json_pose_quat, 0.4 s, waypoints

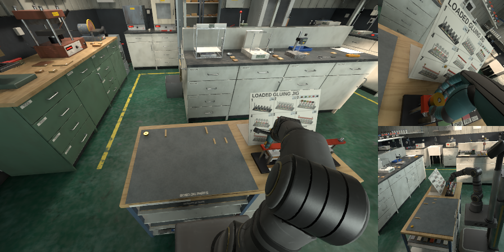R 408 -256 141, -1 2 -100, 75 -67 -2, 20, tips 12 23 104, 19 56 105, 3 55 105. Base. Camera 23 150 633, 74 -8 -67, -10 -99 0
{"arm": {"position": [0.408, -0.256, 0.141], "rotation": [0.009, -0.913, -0.409, -0.001], "gripper": 0.020, "thumb": [0.012, 0.023, 0.104], "index": [0.019, 0.056, 0.105], "middle": [0.003, 0.055, 0.105]}, "base": [0.000, 0.000, 0.000]}

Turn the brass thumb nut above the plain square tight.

{"arm": {"position": [0.408, -0.258, 0.142], "rotation": [0.003, -1.000, -0.010, 0.000], "gripper": 0.005, "thumb": [0.015, 0.039, 0.099], "index": [0.017, 0.046, 0.102], "middle": [0.004, 0.048, 0.103]}}
